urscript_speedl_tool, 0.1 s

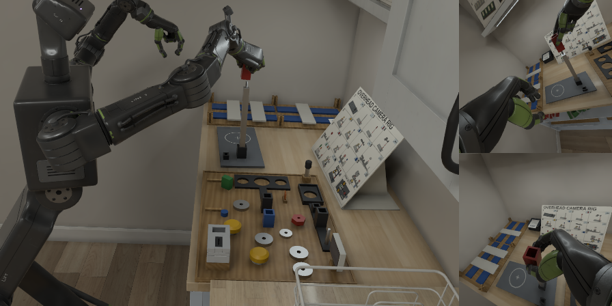R 83 427 1464, -8 73 68, 100 4 8, 25, tips 16 26 124, 24 66 125, 6 66 125, -10 43 56, -22 42 51. L -182 416 1541, 16 99 6, -92 17 -34, 30, tips 15 -25 124, 23 -69 126, 7 -69 126, -10 -40 66, -22 -39 59. Base. Camera 1667, 3 46 89, 100 -5 0

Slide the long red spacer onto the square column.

speedl(in_tool([-0.010, 0.011, 0.019, -0.02, -0.04, -0.01]), a=5) # right
rq_move(228) # right
set_thumb([0.000, 0.000, 0.000]) # right
set_index([0.000, 0.000, 0.000]) # right
set_middle([0.000, 0.000, 0.000]) # right
set_ring([0.000, 0.000, 0.000]) # right
set_little([0.000, 0.000, 0.000]) # right
speedl(in_tool([0.000, 0.000, 0.000, 0.00, 0.00, 0.00]), a=5) # left
rq_move(176) # left
set_thumb([0.000, 0.000, 0.000]) # left
set_index([0.000, 0.000, 0.000]) # left
set_middle([0.000, 0.000, 0.000]) # left
set_ring([0.000, 0.000, 0.000]) # left
set_little([0.000, 0.000, 0.000]) # left
set_base([0.000, 0.000, 0.00])
